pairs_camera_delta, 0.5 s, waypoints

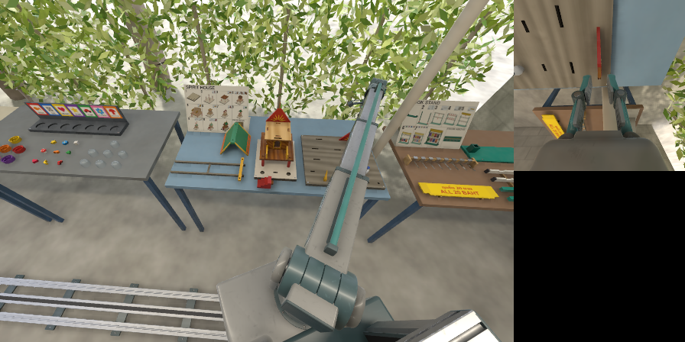R 610 -291 1191, 0 61 79, 7 -79 61, 26. Base. Camera 909, 0 -61 -79

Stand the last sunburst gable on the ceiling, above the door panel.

position x=+1 y=+48 z=+61 | base forward=+0 left=+0 turn_left=+0.0
